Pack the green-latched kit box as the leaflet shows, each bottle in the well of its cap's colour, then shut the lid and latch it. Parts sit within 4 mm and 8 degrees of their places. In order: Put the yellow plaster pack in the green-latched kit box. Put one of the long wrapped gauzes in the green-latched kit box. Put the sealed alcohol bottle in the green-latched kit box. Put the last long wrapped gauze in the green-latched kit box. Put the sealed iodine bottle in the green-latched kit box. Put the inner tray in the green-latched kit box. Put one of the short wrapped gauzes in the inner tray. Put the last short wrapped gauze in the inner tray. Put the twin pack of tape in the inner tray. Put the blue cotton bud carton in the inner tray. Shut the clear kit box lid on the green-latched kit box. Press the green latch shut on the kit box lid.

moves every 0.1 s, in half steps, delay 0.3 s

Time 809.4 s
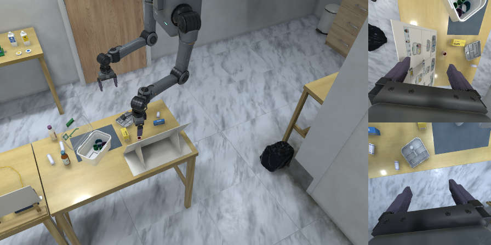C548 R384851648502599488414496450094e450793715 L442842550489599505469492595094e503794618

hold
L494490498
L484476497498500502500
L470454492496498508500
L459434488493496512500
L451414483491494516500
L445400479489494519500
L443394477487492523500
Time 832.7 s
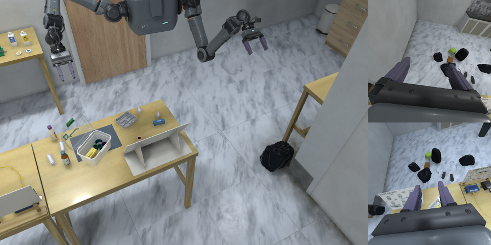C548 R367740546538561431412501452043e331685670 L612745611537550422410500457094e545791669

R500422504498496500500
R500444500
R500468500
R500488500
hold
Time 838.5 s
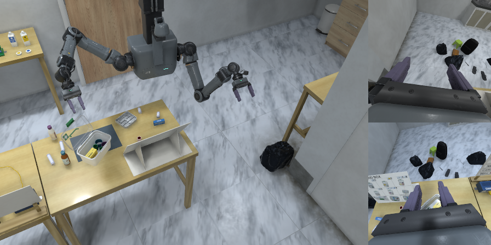C548 R367804547543560433416500446043e335768673 L612835611537550422410500457094e545881669

Re473544483
Re475546479
R496502504e479542485
R485508513e486528503
R471514525
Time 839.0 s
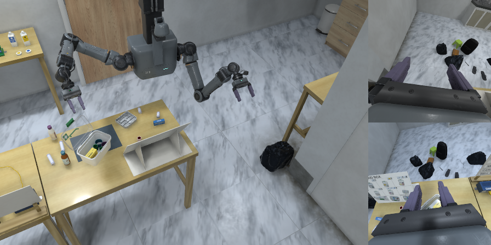C548 R367804547543560432416500446043e328780669 L612835611537550422410500457094e545881669

R454524542500502500500
R437530555498504500500
R423538562494508498500
R415546562492512498500
R411550556490512497500
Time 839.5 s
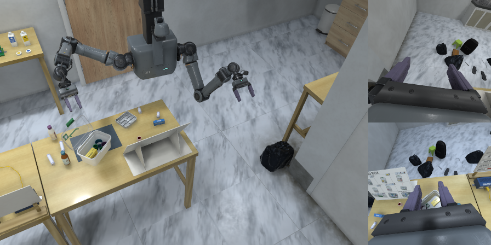C548 R357809556542559431415499447043e324787679 L612835611537550422410500457094e545881669

R408554545490512497500
R406560537492512498500e499546554
R404564529494512500500
R407570521496508500500
R409576513500504500500
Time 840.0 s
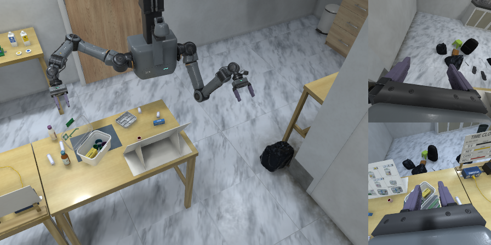C548 R331824570535551422410497458043e324798700 L612835611537550422410500457094e545881669

R416582504504500502500
R424588494506496504500
R433596483510492504500
R441600473514488505500
R454602462516486505500
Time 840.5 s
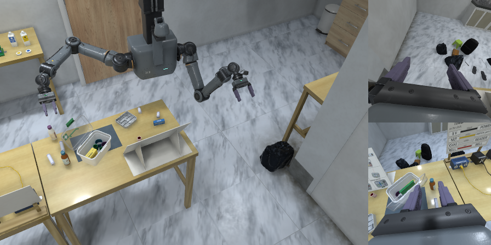C548 R307846573533552421409496459043e322803698 L612835611537550422410500457094e545881669

R464602454516486507500
R473602447516486507500
R481598443514486507500
R489590441512490505500
R495580442508494502500
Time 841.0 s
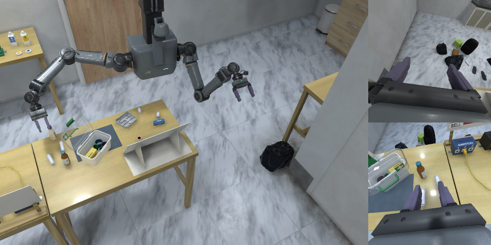C548 R295874562540564435415499447043e319808668 L612835611537550422410500457094e545881669

R501578450504498502500e533574408
R508582458e538578418
R512566467e535560442
R511546479e524538465
R504526490e511520485
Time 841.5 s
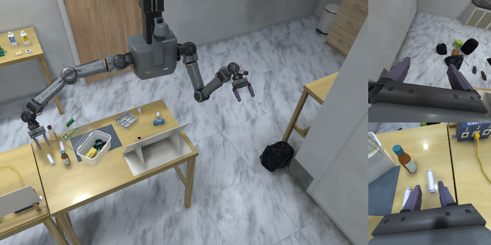C548 R294897548543569441419500441043e327827639 L612835611537550422410500457094e546881669

hold
hold
hold
hold
hold
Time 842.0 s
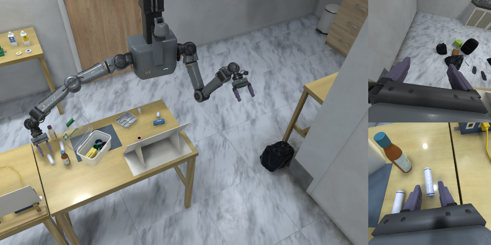C548 R295904545542569441419500442043e330832635 L612835611537550422410500457094e545881669

R502500498
R504502498502500500500
R506504496502498500500
R506506496
R506506498
R502508498
R502510498500500502500
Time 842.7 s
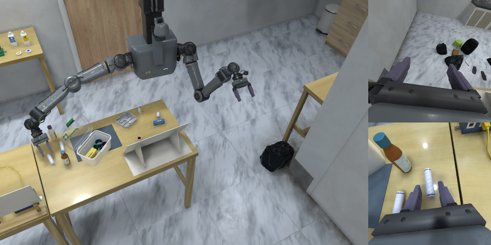C548 R296905545543570442419501441043e331832634 L612835611537550422410500457094e545881669

R504510496
R502510496
R502510496
R502508496
R502510498
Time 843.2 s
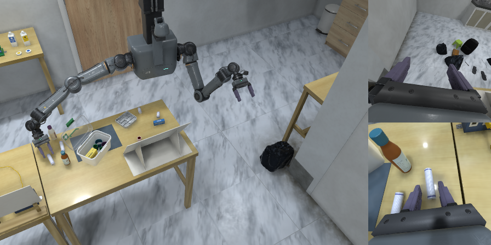C548 R297907544542570442419500441043e332834633 L612835611537550422410500457094e545881669

R502510498
R502510496
R502508496
hold
hold
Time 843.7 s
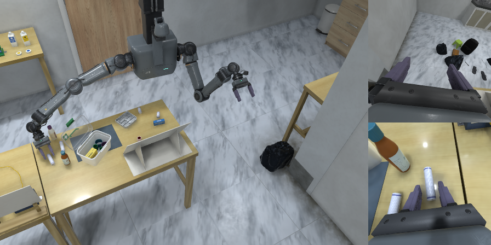C548 R298910543542570442419500441043e333836632 L612835611537550422410500457094e545881669

R498500500500500500475
hold
hold
hold
hold
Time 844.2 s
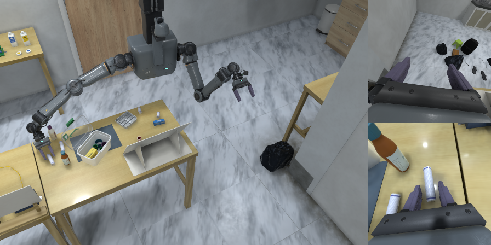C548 R298910543542570442419500441043e334837631 L612835611537550422410500457094e545881669

hold
hold
R500500500500500500495
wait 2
R500482500502504498500
R502462502504510494500
R500436504511520487500
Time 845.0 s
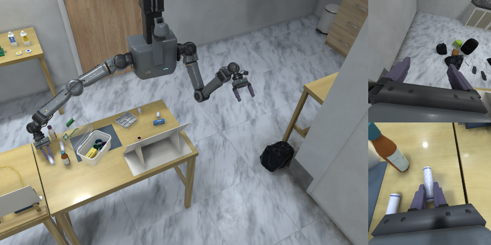C548 R298910543542570442419500441022e334837631 L612835611537550422410500457094e545881669

R504418506515530477500
R508412506517538473500e463436558
R514416507519538475500e471432561
R516418507519542471500e479444551
R522410505522548467500
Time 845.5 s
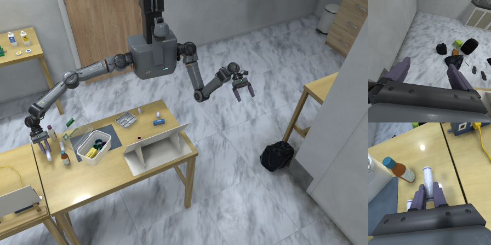C548 R299892543539570440409519462022e326823642 L612835611537550422410500457094e545881669

R526410507520552465500
R530418510520552463500
R533426512520552463500
R539430512520552463500
R545434512518552461500
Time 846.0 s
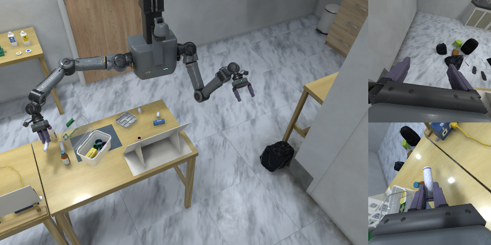C548 R305869545533571437414550511022e321810657 L612835611537550422410500457094e545881669

R549440513516552461500
R553446513516552461500
R557452513516550461500
R563460513516550461500
R565468515514552461500
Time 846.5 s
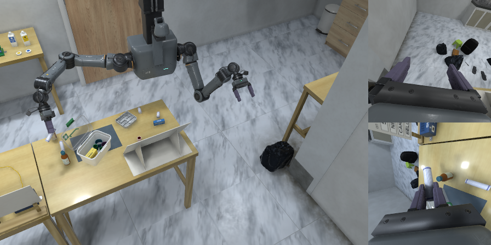C548 R318851549526571434455569557022e319809668 L612835611537550422410500457094e545881669

R571474516514552459500
R575482514512552459500
R577490512512552459500e498520496
R579496512512552459500e499518490
R582506508510552458500
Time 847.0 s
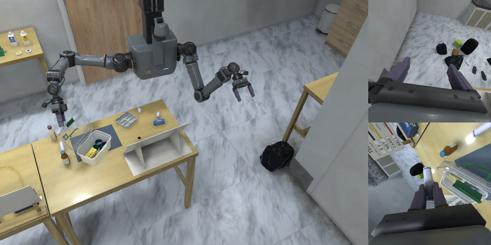C548 R337843553519571432515566574022e318811672 L612835611537550422410500457094e545881669

R584516506508552458500
R584526504508550456500
R582540504508550456500
R576556504508550458500
R570574506506550458500
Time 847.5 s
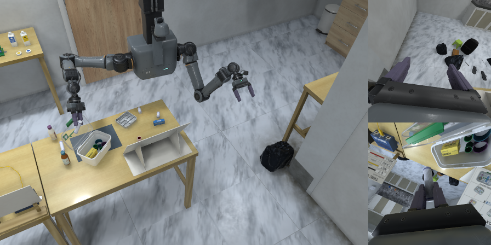C548 R360845556513571431572542556022e319814667 L612835611537550422410500457094e546881669

R556580509504546460500
R539576514504538468500
R523564515503528476500
R511548513501518486500
R505532510500508492500
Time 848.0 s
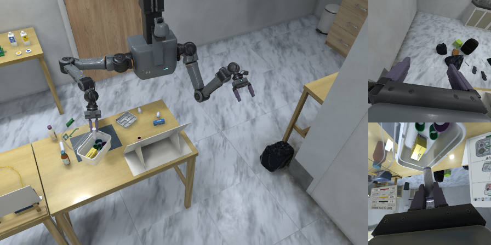C548 R377865558508571430598507519022e320815660 L612835611537550422410500457094e546882669

R502514504
hold
hold
R500500500500502500500
hold
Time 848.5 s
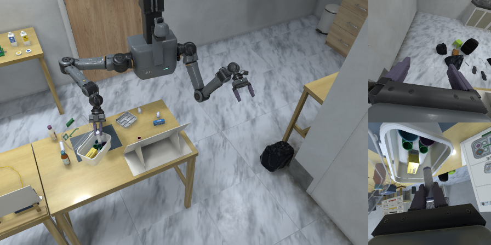C548 R378872560508570429599500510022e320815661 L612835611537550422410500457094e545881669

R500500500
R498506498
R498522496502500502500
R498540496
R500554498
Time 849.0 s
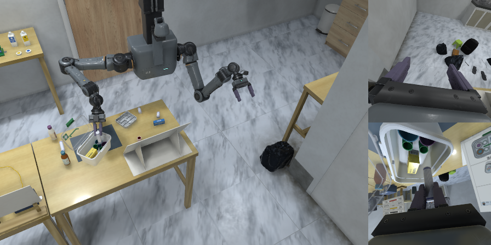C548 R378873560507570429600500510022e320815660 L612835611537550422410500457094e545881669

R500558502
R500546502
R498530500
hold
R500502500
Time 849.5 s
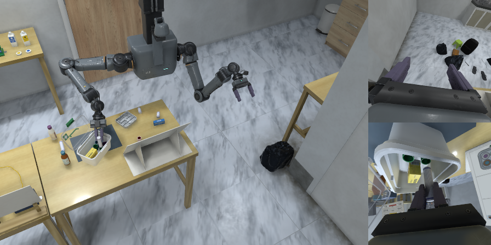C548 R378886559506571430600501509022e320816658 L612835611537550422410500457094e545881669

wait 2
R502502500
R502504502502500498500
R502508502
R500510500
R500510500
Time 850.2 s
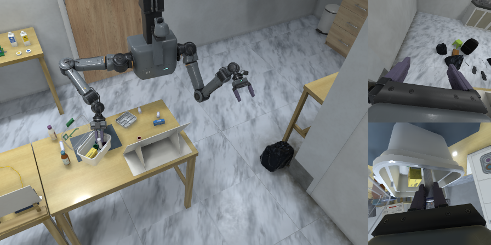C548 R378888559506571430600500510022e320816658 L612835611537550422410500457094e545881669

R500510500
R500510500
R500510500
R500510500
R500510500
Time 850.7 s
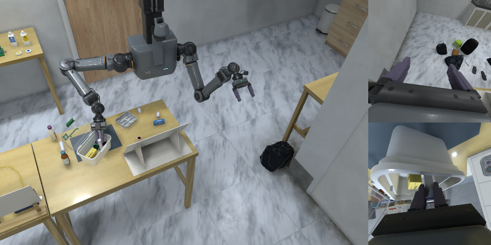C548 R378891559507572431600500510022e320816657 L612835611537550422410500457094e545881669

R500510500
R500510500
R500512500
R500512500
R500510500
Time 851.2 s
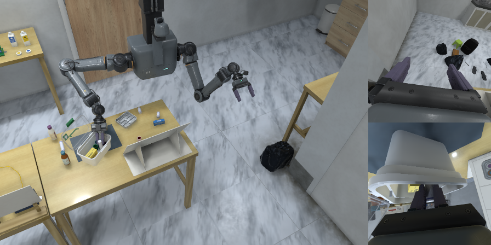C548 R378894559507572431600500510022e321816656 L612835611537550422410500457094e545881669

R500510500
R500510500
R500510500
R500508500
hold
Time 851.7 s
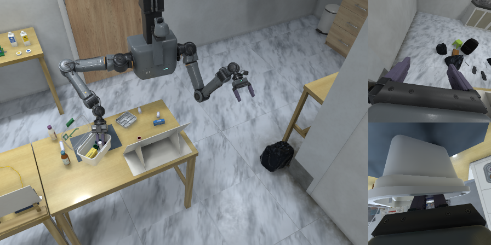C548 R378897559507572431600500509022e321817655 L612835611537550422410500457094e545881669

hold
R500500500500502500510
R500500500500502500508
hold
hold
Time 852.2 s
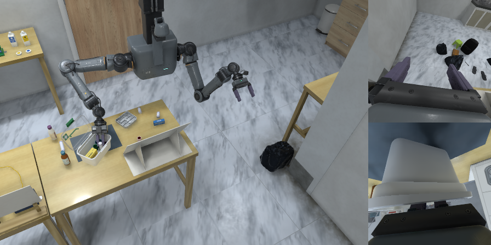C548 R378898559506572430600500509022e321817655 L612835611537550422410500457094e545881669

hold
hold
hold
R500486502e497504510
R500466502500498502500
R496444510499490510500
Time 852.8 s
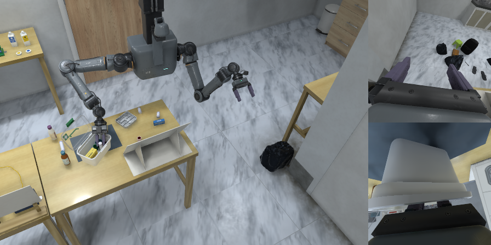C548 R378898559506572430600500509030e321817655 L612835611537550422410500457094e545881669

R491426524499482522518
R484410531496474534500
R476400535496466544500
R470400533495460550500
R467406526495460552500e496494542
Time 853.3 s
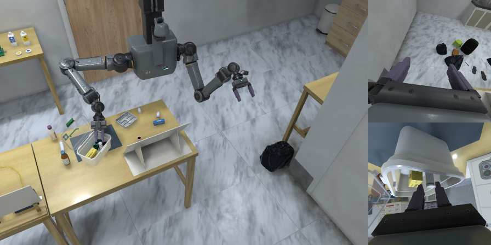C548 R377883563505571430598512519030e319814663 L612835611537550422410500457094e545881669

R461414522497460552500e498496536
R457418518499460550500e498496536
R451424512499460552500
R446428505497460552500
R442434501499462552500
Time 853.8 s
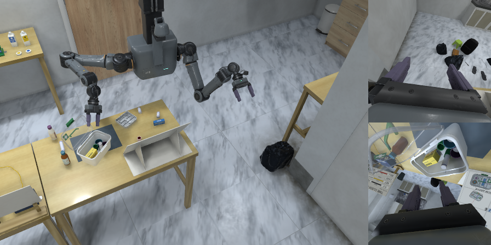C548 R368857571498569428568554550048e318812675 L612835611537550422410500457094e546882669

R438438499501464552500
R432444497501464554500
R428448492501464554500e506472530
R428450492503464554500e509466524
R424448492505466556500
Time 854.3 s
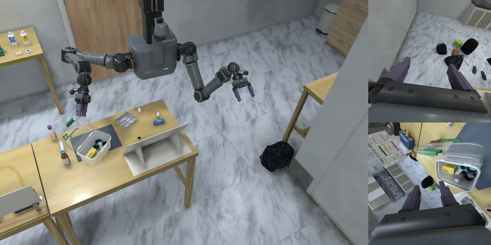C548 R351838572491566426512575565048e319809683 L612835611537550422410500457094e545881669

R424444492505468556500
R426442494507468556500
R424438498509468557500
R420434500511470557500
R416432496513470557500
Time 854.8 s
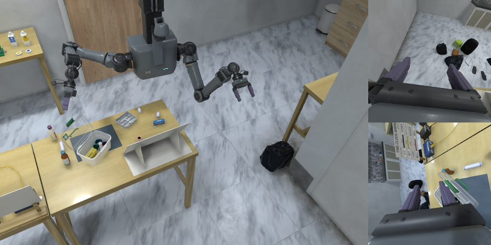C548 R331823570482563424452562563048e320802688 L612835611537550422410500457094e545881669

R412432490513472555500
R417440486512476549500
R425452482510480539500
R441466481507484528500
R461478484503490518500
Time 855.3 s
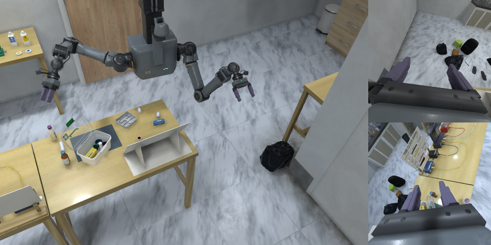C548 R307805568471559425414518548048e323792687 L612835611537550422410500457094e545881669

R480490493502496508500
R494498498
hold
hold
hold
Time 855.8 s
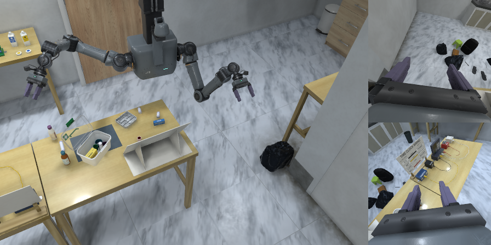C548 R296798565468557425408499538048e324788684 L612835611537550422410500457094e545881669

B493500502
B480499506
B465498511
B453498514
B446497516
B443497518
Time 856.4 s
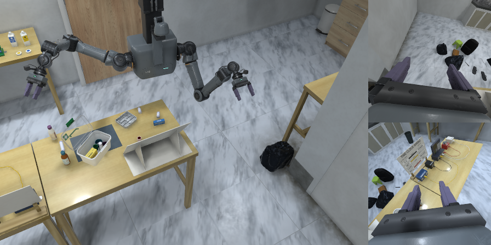C548 R296798567469557424407499538048e321788689 L611834617538549422410500456094e543881678

B445497518
B451498515
B462498512
B475499508
B490499503
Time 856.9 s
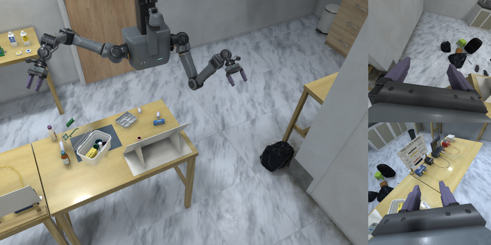C548 R292798585474557422405499532048e311788708 L604835656543550425413500450094e532881711

hold
hold
hold
hold
hold
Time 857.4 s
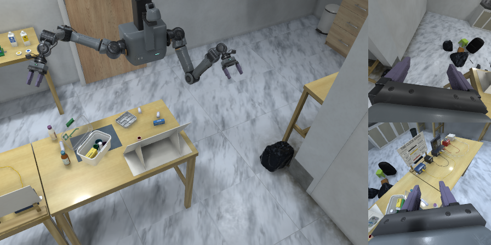C548 R291798590475557422404499530048e308788712 L601835666545550426414500448094e529881717

hold
hold
hold
R502516496
R506536490502500500500
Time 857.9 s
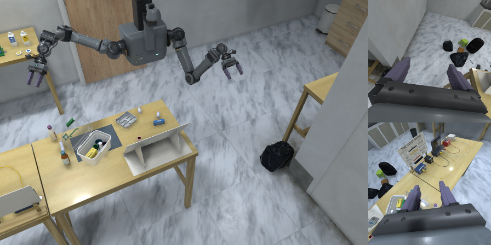C548 R291798590475557422404499530048e308788712 L601835666545550426414500448094e530881718

R515560487
R517580487504500498500
R516600493506500498500
R512614499506500498500
R504620502506500498500
